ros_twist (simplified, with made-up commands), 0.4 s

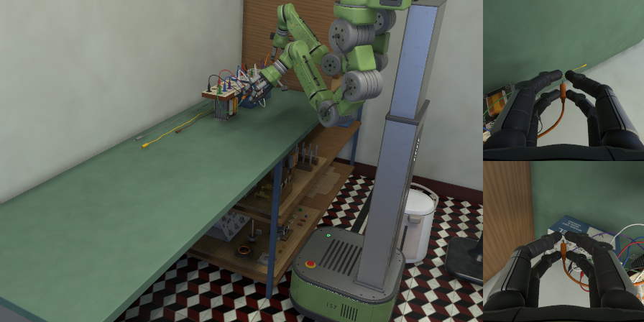R 562 -317 234, 28 -36 -89, -23 87 -43, 3, tips 18 -10 146, 18 10 146, -18 11 147, -18 -11 147. L 466 157 185, 56 45 -70, -3 85 53, 3, tips 18 9 147, 18 -10 147, -18 -11 147, -18 11 147. Base. Camera -301 1691 742, 41 -80 -44, -88 -47 3

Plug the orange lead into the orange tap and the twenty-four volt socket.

right_twist: {linear: {x: 0.070, y: -0.057, z: 0.020}, angular: {x: 0.30, y: -0.02, z: -0.15}}
right_gripper: {position: 0.003}
right_thumb: {thumb_x: 0.000, thumb_y: 0.000, thumb_z: 0.000}
right_index: {index_x: 0.000, index_y: 0.000, index_z: 0.000}
right_middle: {middle_x: 0.000, middle_y: -0.003, middle_z: -0.002}
right_ring: {ring_x: 0.000, ring_y: 0.003, ring_z: 0.000}
left_twist: {linear: {x: 0.087, y: -0.151, z: 0.062}, angular: {x: -0.41, y: -0.02, z: 0.21}}
left_gripper: {position: 0.003}
left_thumb: {thumb_x: 0.000, thumb_y: 0.000, thumb_z: 0.000}
left_index: {index_x: 0.000, index_y: 0.000, index_z: 0.000}
left_middle: {middle_x: 0.000, middle_y: 0.000, middle_z: -0.003}
left_ring: {ring_x: 0.000, ring_y: 0.000, ring_z: -0.002}
cmd_vel: {linear: {x: 0.000, y: 0.000}, angular: {z: 0.000}}
